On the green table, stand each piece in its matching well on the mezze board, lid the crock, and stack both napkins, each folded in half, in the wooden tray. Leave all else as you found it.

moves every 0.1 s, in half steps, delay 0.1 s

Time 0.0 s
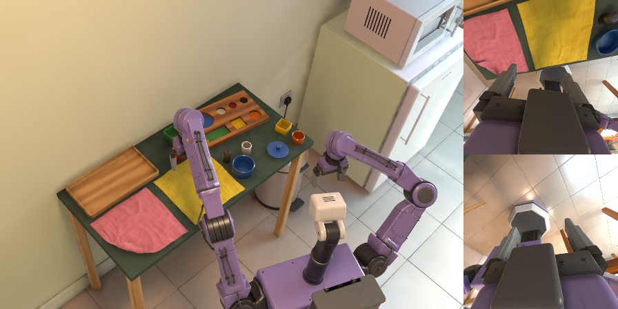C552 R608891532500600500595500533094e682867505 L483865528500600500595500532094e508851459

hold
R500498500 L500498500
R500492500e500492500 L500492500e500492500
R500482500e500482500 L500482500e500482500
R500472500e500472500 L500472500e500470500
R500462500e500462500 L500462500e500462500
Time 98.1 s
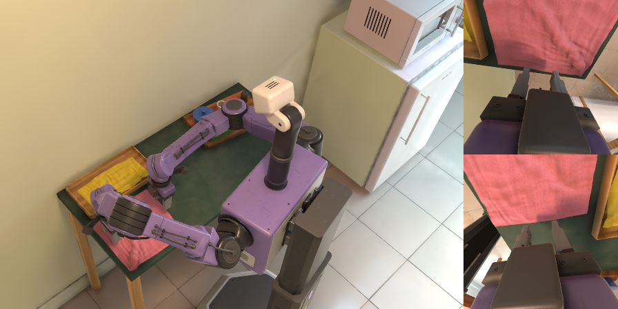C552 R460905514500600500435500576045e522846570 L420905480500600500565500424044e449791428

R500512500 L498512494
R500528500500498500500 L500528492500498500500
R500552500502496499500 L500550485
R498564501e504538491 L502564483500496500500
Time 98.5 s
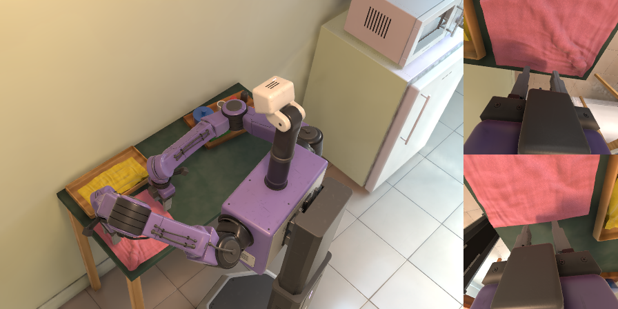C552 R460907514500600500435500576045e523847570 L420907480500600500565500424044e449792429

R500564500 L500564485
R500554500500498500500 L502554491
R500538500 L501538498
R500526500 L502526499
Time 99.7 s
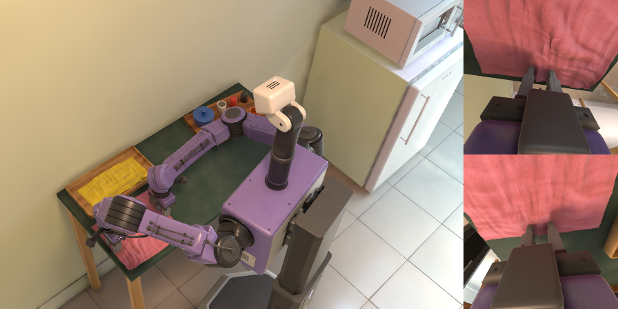C552 R460919513500600500433500575027e523854568 L420919477499600500566500425026e445798433

R494506500500500500490 L501506504499500498490
R494506500500500500490 L501506504501500498490
R495506497501500502491 L503506503502500499492
R495506497501500502494 L503506503500500500494
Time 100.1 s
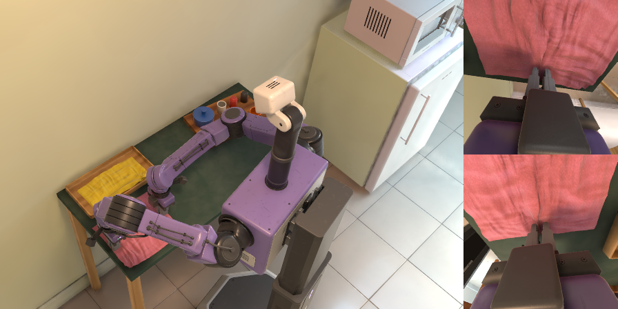C552 R460919513500600500433500575008e522854567 L421919478500600500566500425010e445798434

L503506503500500500495
R495506497500502500500 L503506505
R493506498
hold
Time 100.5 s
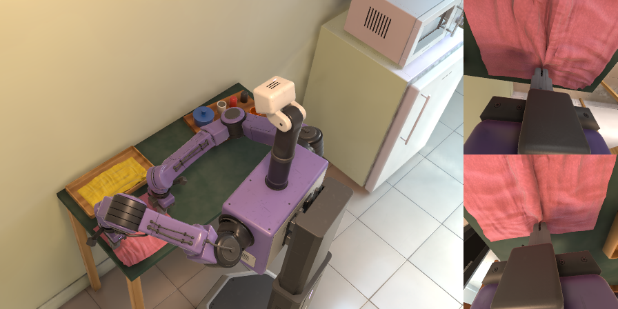C552 R459919513500600500433500575003e522854567 L421919478499600500566500425003e445797434

hold
hold
R496488501e501500502 L501488504
R495468503e500488506 L502466506
R495428505e497466511 L498428507
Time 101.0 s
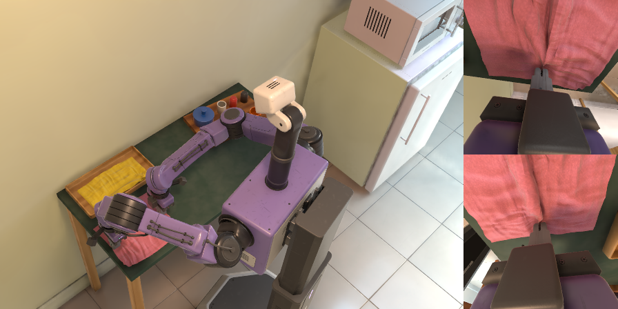C552 R459919513500600500434500575003e522853567 L421919478499600500566500425003e445797434

R496392507e493442512 L496394509
R495368512e496428516 L493370514
R490364523e498422515 L490364523
R476376550508498506500e502428516 L476376548505500505500
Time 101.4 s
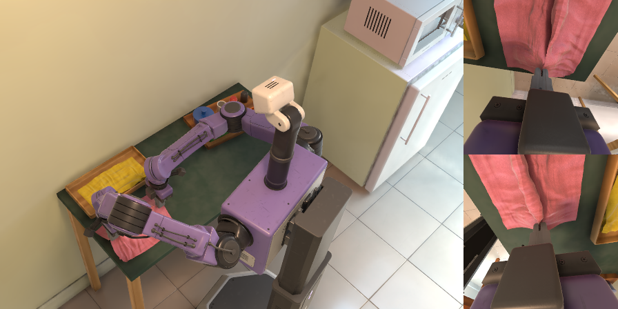C552 R458904514500600500434500575003e521846569 L420904480499600500566501425003e450790428

R463394576514498513500e510436522 L462394574513500511500
R451420604522498519500e515456525 L449420603522500519500
R442444621527500522500e519474526 L441444619525498524500
R434462632530500525500e519490524 L433462630528498526500
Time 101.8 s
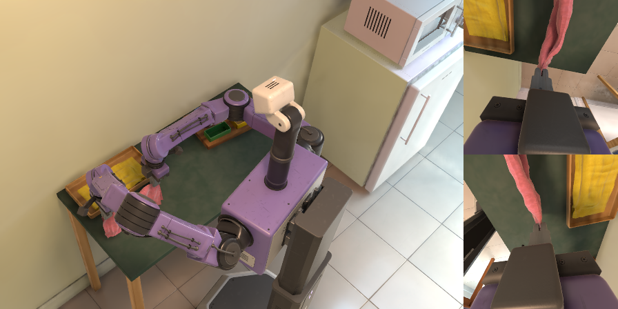C552 R453885524494600506433491574003e523835572 L415885490494600506566509426003e455785427

R430474633530500525500e516500521 L428476631530498525500
R428482625525498524500e510506514 L426484624527500524500
R429488612522498519500e503508505 L425490613522500521500
R427496605519500516500e495510495 L425496605517500518500
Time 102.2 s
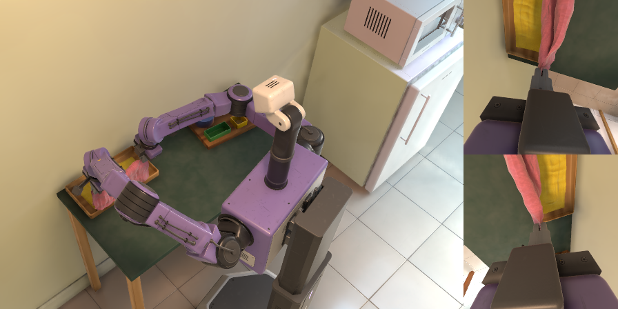C552 R442879546480595522436470571003e525834576 L404880512480596521564529429003e453787437

R425500599516500512500 L425500599516500514500
R422506594514500513500 L422506596514500513500
R424508587512500513500 L422508587513500511500
R434510572511500511500 L433510574511500510500
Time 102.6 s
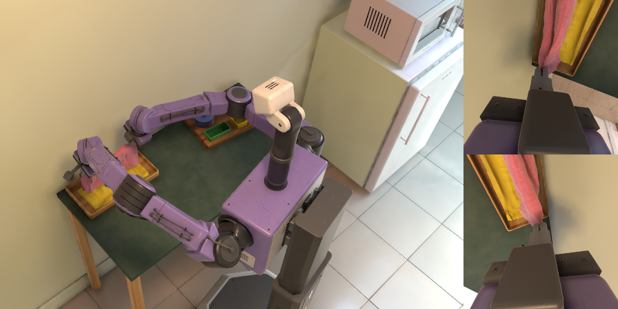C552 R429879564473591531439459568003e524835573 L391879529472591530561541432003e449796448

R451508555508500508500e480514472 L449508555510500508500e490544534
R471504531 L471506531e492530523
R487502514503500503500 L485502514503500505500e496514509
hold
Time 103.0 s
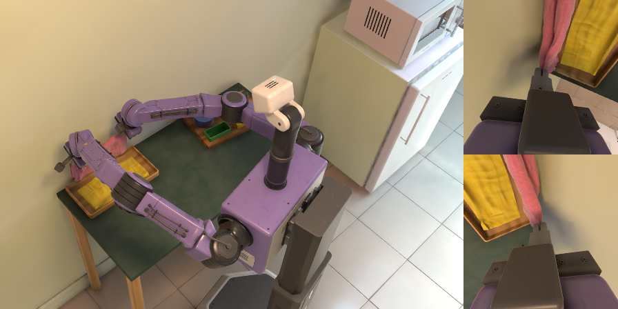C552 R420880574469588535441453565003e520836569 L382880540469588535560547435003e447805456

hold
hold
hold
hold
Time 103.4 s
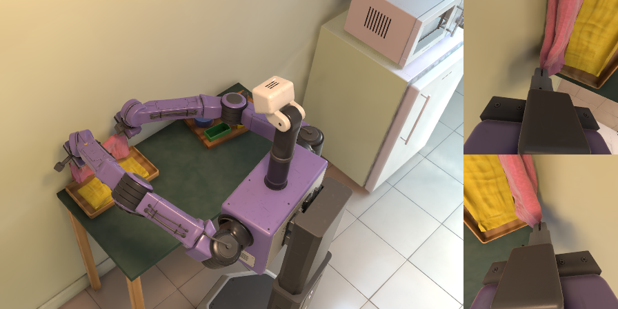C552 R420880575468588536441452565003e520837568 L381880540468588535559548435003e447806457

hold
hold
hold
R501514498 L503512497
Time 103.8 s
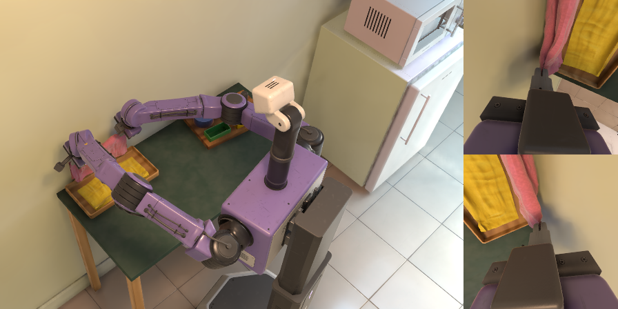C552 R420880575468588536441452565003e520837568 L381880540468588535559548435003e447806457

R503526495 L505526495
R506542490500498500500 L508540492
R509550487 L510548489
R517556479498498499500 L518554481499500496500
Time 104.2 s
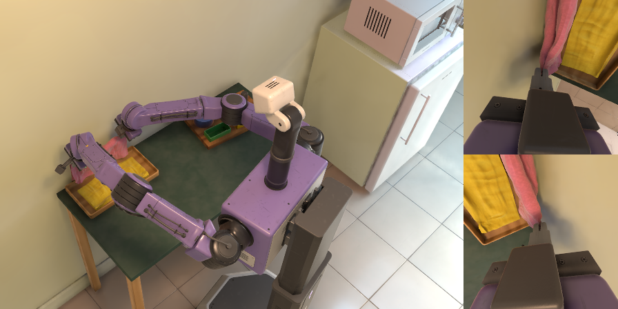C552 R420884574468588536441452565003e520838569 L382884540468588535559548435003e446806457

R527556470495500495500 L528558472496500493500
R535556462492500494500 L535558462494500491500
R538556457490500492500e514530513 L540556458492500492500
R540556456489500490500 L542556456490500492500
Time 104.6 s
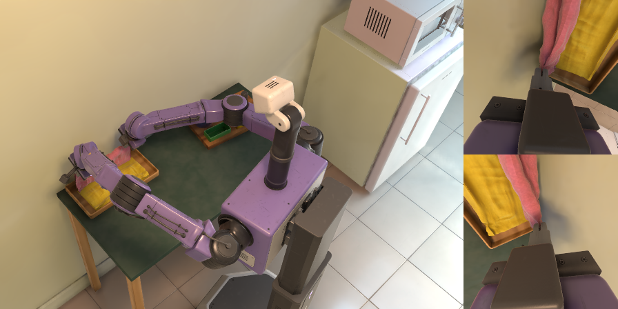C552 R424893570469589534440454566003e522842571 L386893536470589534560545434003e446807456

R542556456489500490500 L542556456490500492500
R542558456491500490500 L542556456489500490500
R541558454492500492500 L542556456491500490500
R540556456492500492500e510526506 L542556456491500490500
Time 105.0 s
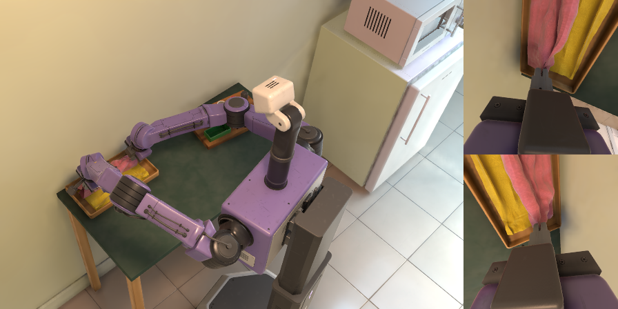C552 R431903562474592528438461568003e524846573 L393903528474592528562538432003e446805454

R540556458492500492500e512530505 L540556456492500492500
R535550462492500492500 L535548462492500494500
R529538469492500494500 L529540469492500494500
R520524480495500495500 L520524480
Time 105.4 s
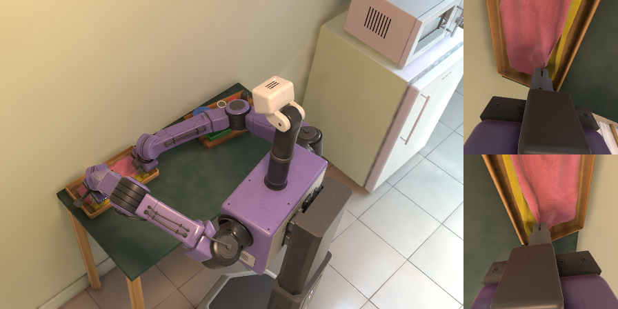C552 R437912555478595524436467570003e526851574 L399912521479595524564532430003e445806453

R510510491498500499516 L510512489498500499515
hold
R500498500 L500498500500500500500
R500496500 L500496500
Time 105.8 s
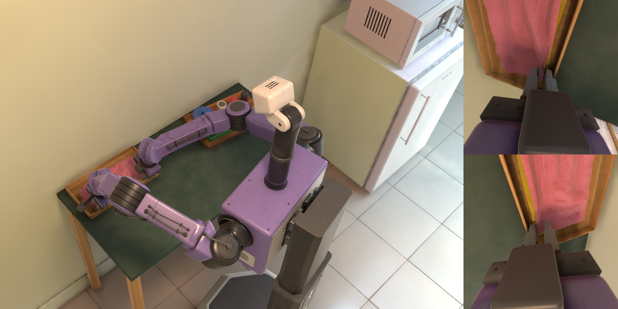C552 R439915552479595522436470570019e527852574 L402915518480595522564530429018e445806454

hold
L500496500
R500498500
hold
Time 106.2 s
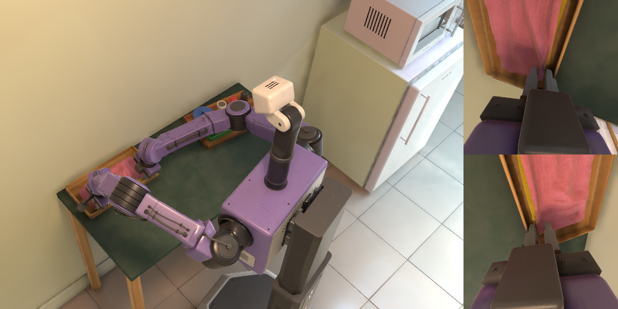C552 R439915552479595522436470570019e527852574 L401915518480596522564529429018e445806453

hold
hold
R502486499499500498500 L501488498
R501470498497500497500 L503470497498500499500
R507438494495500495500e498474507 L507440494495500495500
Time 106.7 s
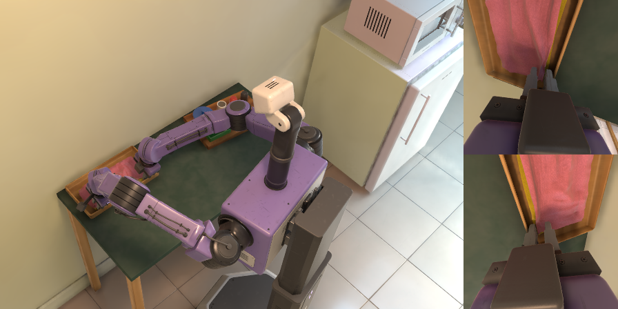C552 R439914552480596522435470570019e527851574 L402914518480596522564529429018e445805453

R511414489494502491500e498464507 L511414489492500494500
R525396477489502489500e499454511 L523396477489500490500
R536392463486500485540e499446511 L535392462486500487540
R545396451484500486540e501448510 L545396453484500486540
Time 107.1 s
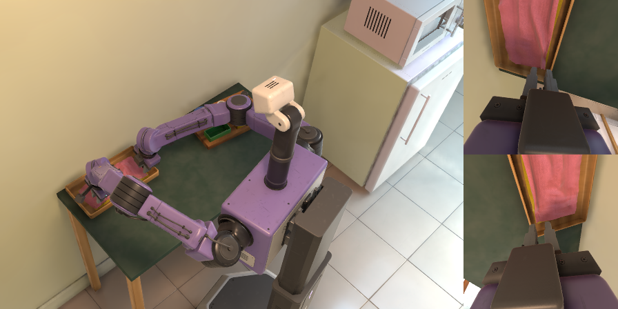C552 R442900550485597517435477572019e526846575 L404900516484597517565524428018e447798449

R546404448486500485540 L549406450483500484540
R540424456488500487540 L540426458486500487540
R529448469491500490500 L529448469489500490535
R516474483 L516472481
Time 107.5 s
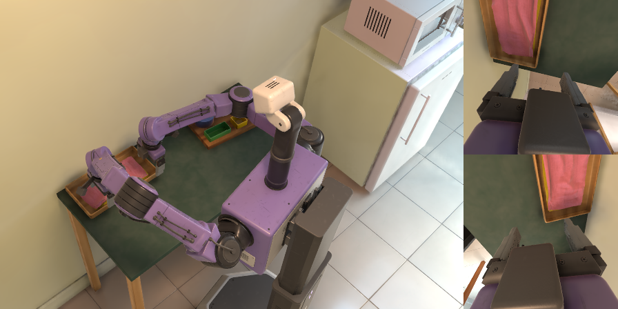C552 R449884542492599509433488574094e527837577 L411885508491599509567513427094e452789441

L508488492497500497500
hold
hold
hold
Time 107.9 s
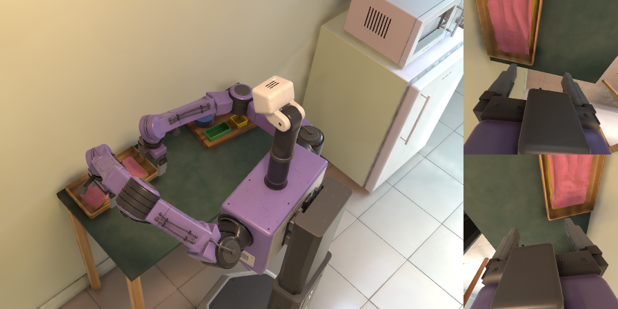C552 R450882541494600508433490574094e527834577 L413882506493599507567510427094e453787439

hold
hold
hold
hold
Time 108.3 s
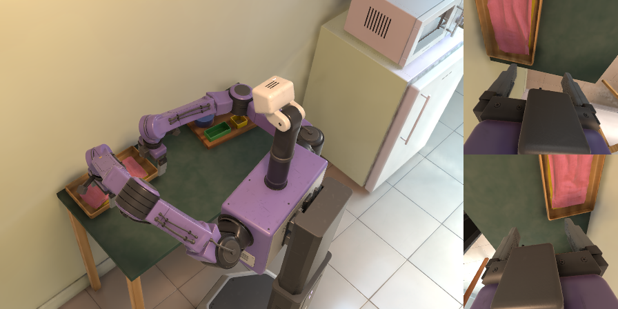C552 R450882540494600508433490574094e527834577 L413882506493599507567510427094e453787439

hold
hold
hold
hold
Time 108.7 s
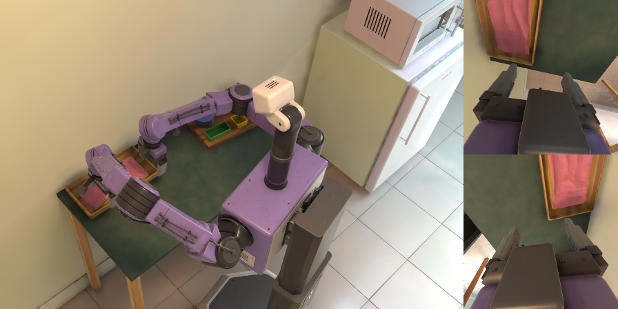C552 R450882540494600508433490574094e527834577 L413882506493599507567510427094e453787439

done
